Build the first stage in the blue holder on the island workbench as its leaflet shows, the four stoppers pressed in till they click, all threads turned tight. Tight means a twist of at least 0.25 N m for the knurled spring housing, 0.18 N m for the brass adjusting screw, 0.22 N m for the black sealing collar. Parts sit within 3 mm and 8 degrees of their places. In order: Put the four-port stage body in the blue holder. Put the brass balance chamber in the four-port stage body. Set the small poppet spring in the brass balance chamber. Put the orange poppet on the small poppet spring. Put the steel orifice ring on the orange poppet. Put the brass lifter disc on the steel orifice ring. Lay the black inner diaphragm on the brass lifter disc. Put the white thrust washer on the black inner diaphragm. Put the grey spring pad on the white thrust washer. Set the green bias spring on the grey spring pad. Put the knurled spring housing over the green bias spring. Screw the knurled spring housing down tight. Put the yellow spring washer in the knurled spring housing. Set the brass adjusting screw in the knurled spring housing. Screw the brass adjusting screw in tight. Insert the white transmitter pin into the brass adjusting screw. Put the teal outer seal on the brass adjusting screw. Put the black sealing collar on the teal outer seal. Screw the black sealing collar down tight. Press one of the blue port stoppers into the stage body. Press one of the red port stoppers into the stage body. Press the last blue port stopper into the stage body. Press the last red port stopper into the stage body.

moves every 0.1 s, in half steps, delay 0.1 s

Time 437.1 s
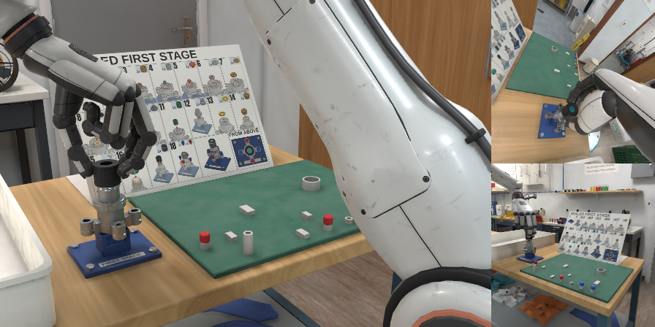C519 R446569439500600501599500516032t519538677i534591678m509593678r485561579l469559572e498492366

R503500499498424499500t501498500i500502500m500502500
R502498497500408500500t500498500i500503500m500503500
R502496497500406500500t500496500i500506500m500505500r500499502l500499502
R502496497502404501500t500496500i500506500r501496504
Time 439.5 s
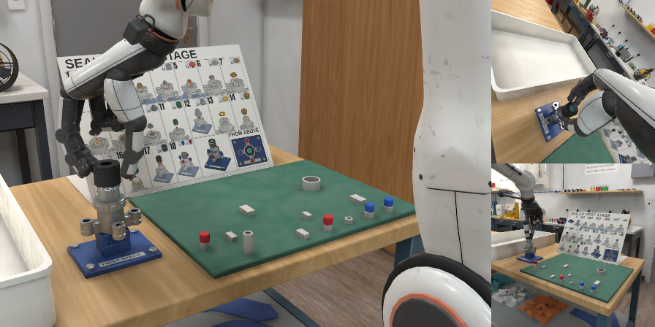C519 R447569439501600501404501528046t521533677i534600678m509600678r486557593l470556584e532476350

R502498501497430501500
R499498502497424501500
R499498502497420501500t500503500i500497500m500498500
R502498501497418498500t500505500i500495500m500496500
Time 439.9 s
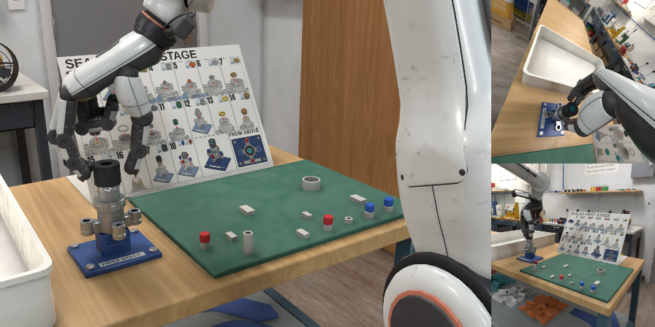C519 R446569439500600502403501477046t521533677i534600678m509600678r486557593l470556584e526480362

R502498501497422498500t500505500i500495500m500496500
R500498500497444498500t500505500i500496500m500496500
R500498500497470498500t500502500i500499500m500499500
Rt500505498i499497499m500498499r500500498l500500498
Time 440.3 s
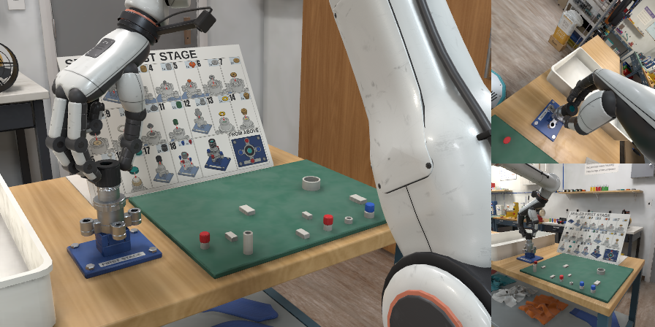C519 R446569439500600501428501431035t521538677i534595678m509595678r486557593l470556584e518488376

Rt501509498i499495499m500496499r500500496l500500496
Rt501511497i499494498r500500496l501500496
R501498498499500502500i499494499m500495499r500500496l501501496
Rt500511498r500500496l501501496
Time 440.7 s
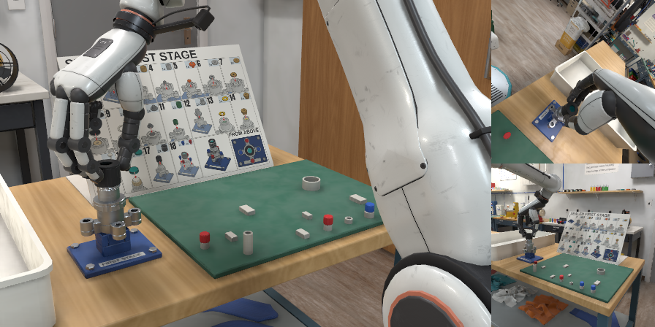C519 R446569439501600500432501427032t522540676i534593678m509594677r486557590l470556581e516489378

Rr500501496
Rr500501496l500501497
R501498498500506500500r500501496l500501497
R501498498500518500500t500509498i500495499m500497499r499501496l500501497
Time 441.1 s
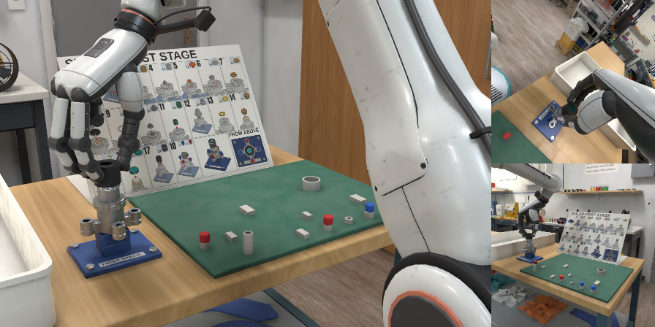C519 R446569439500600500432500427032t522540676i533593678m509594677r486558585l470557577e517489378

R501498498500546500500t500507498i500496499r499501497l500501497
R501498498500570500500t501506498i500497499m500498499r499502498l500501498
R502498497502582501500t501505499i499498499l500501499
R501498498503582502500t501506499r500502499
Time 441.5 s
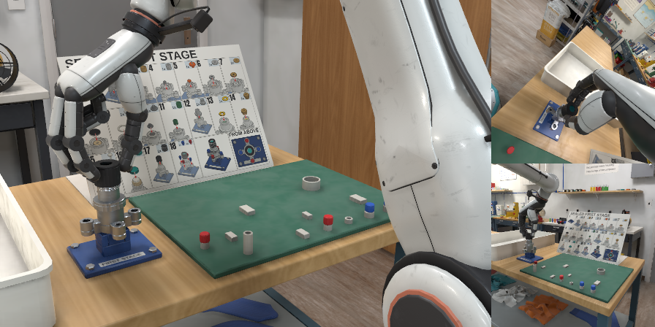C519 R446569439501600499412501452032t521540676i534592678m509594677r486559581l469559573e521484371

R501498498503578502500t501510498i499496499m500496499
R503498499503574502500t502513497i499495499m500495499
R503498499505566503500t502514497
R501498498505560503500i499494499
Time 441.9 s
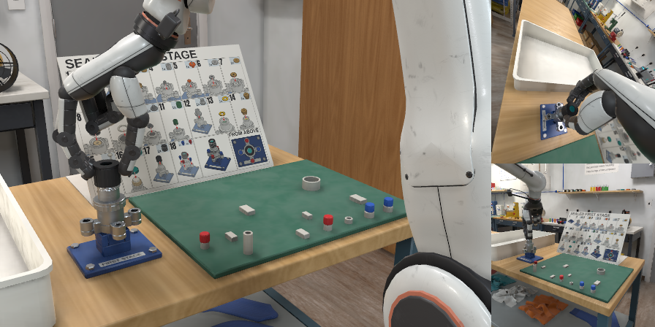C519 R446569439501600498400501509032t521540676i534592678m509593677r486561580l469559573e529477356

R501498498504556501500t501512497
R501498498503550499500t501511498i499495499r500501499
R500498500503544499500t501509498m499496499
R500498500503540499500t501508499i500496499
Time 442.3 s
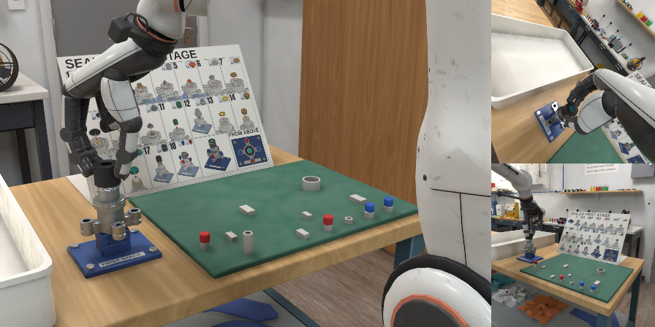C519 R446569439500600499413501549031t521540676i534593678m509594678r486561580l469559573e534475346

R501498498503538499500t501507499i500497499m500497499
R503498499503536499500t502506499m500498499
R503500499503534499500t502505499i499498500r499500500
R500500500500536500500t501504499i499498500m500498499r500499502l501499502
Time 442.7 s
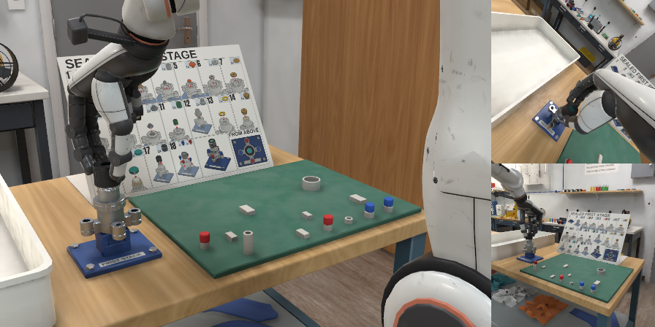C519 R446569439500600500433500574032t521540677i534593678m509594678r486561580l469559572e536474341

R500500500500538500500t501503499r500498503
R500500500501538498500i500498499m500499499r500499503l501499503
R501500498501542498500r500499503
R501500498501550498500t501506499i500498499m500498499r500500501
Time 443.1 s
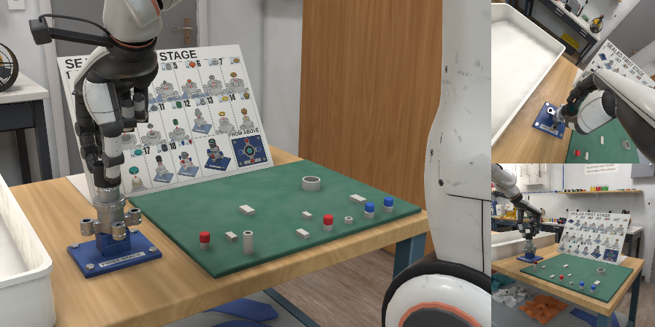C519 R446569439500600499453500589033t521539676i534593678m509594677r486560582l469558575e536474341

R502500501501562498500t501509498i499496499m500496499r500500499l500500499
R502500501501574498500t502512497i499494498m500494498r500501497l500501498
R502500501499584497500t502513497l500501498
R502498501499592497500i499494499r499501497l500501498
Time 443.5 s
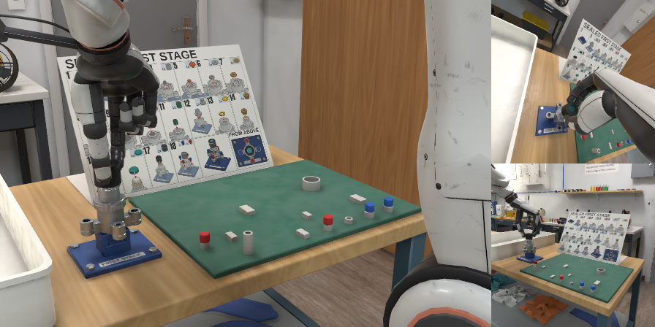C519 R446569439499600500505500600031t521540676i534593678m509593677r486560582l469559574e527476345

R502498501499594497500
R502500501499594497500
R502500501498594499500t502512498m500495499r500501499
R502500501497596498500t502510498i499496499m500496499
